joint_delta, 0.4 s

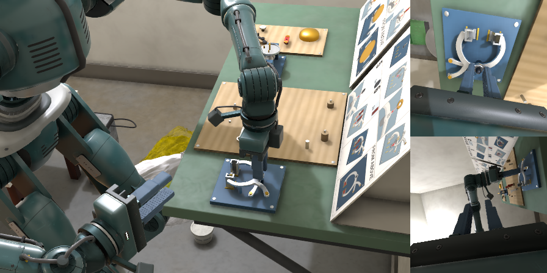R joints 77 72 -94 91 6 58 -19, 487 -231 993, 22 97 1, 0 1 -100, 25. L joints 88 10 -99 66 92 -80 62, 542 28 828, 1 -1 -100, -11 99 -1, 17. Torso joints 325. Base. Camera 892 -768 1641, -39 66 -64, 89 45 -8

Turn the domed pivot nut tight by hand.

R504502501502498499505500 L517498478500526510999500 T497 B500500500
